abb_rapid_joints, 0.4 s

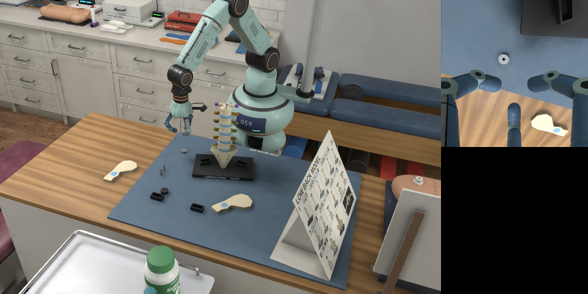R joints 22 30 103 3 44 -14, 460 -188 124, 0 1 -100, 99 -17 -1, 37, tips 0 -27 133, 23 13 133, -23 13 132. Torso joints 321. Base. Camera 1756 451 1054, -77 -28 -57, -36 93 3
MoveAbsJ [22.3,29.8,102.9,2.5,44.0,-14.3], vmax, fine, tool0;
g_MoveTo 36.9;
Set_thumb [0.0,-26.5,132.7];
Set_index [23.0,13.0,132.7];
Set_middle [-23.0,12.9,132.3];
Set_torso [320.9];
Set_base [0.0,0.0,0.0];

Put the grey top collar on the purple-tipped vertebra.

MoveAbsJ [23.1,34.5,107.8,2.7,34.3,-11.3], vmax, fine, tool0;
g_MoveTo 37.2;
Set_thumb [0.0,-26.9,132.9];
Set_index [22.8,13.7,132.7];
Set_middle [-23.0,12.8,132.4];
Set_base [0.0,0.2,0.0];
